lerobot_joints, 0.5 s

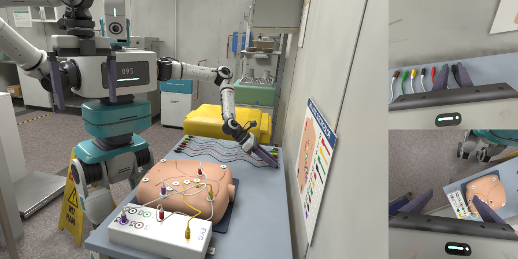R joints -22 137 48 107 135 -91 46, 370 -239 373, 0 0 -100, 0 100 0, 128. L joints 81 64 -123 99 8 -57 -62, 562 486 24, 70 43 -57, 53 -85 0, 30. Torso joints 376. Base. Camera 1048 -482 538, -68 65 -34, 68 73 3
{"right_j1.pos": -21.9, "right_j2.pos": 136.5, "right_j3.pos": 47.5, "right_j4.pos": 107.2, "right_j5.pos": 135.1, "right_j6.pos": -90.6, "right_j7.pos": 45.7, "right_grip.pos": 100, "left_j1.pos": 81.4, "left_j2.pos": 63.7, "left_j3.pos": -123.4, "left_j4.pos": 99.5, "left_j5.pos": 7.5, "left_j6.pos": -57.1, "left_j7.pos": -62.2, "left_grip.pos": 23, "t1.pos": 376.3, "forward.pos": 0.0, "left.pos": 0.0, "turn_left.pos": 0.0}

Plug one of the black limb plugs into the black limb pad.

{"right_j1.pos": -21.9, "right_j2.pos": 136.6, "right_j3.pos": 47.5, "right_j4.pos": 107.1, "right_j5.pos": 135.1, "right_j6.pos": -90.6, "right_j7.pos": 45.7, "right_grip.pos": 100, "left_j1.pos": 80.0, "left_j2.pos": 62.9, "left_j3.pos": -123.3, "left_j4.pos": 98.3, "left_j5.pos": 6.3, "left_j6.pos": -56.8, "left_j7.pos": -60.6, "left_grip.pos": 0, "t1.pos": 376.2, "forward.pos": -0.1, "left.pos": 0.0, "turn_left.pos": 0.0}
